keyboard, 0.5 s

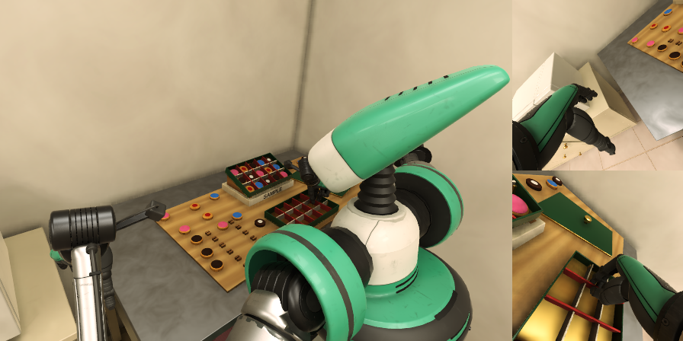R 279 647 1035, 5 100 6, 72 -8 69, 0, tips 15 39 124, 24 53 126, 7 53 126, -10 41 58, -21 41 53. L -261 442 394, 0 100 0, 65 0 -76, 96, tips 15 12 123, 21 -106 124, 4 -106 125, -13 -107 122, -28 -104 102. Base. Camera 689, 3 45 89, 100 -6 0

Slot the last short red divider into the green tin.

R> d1 f5
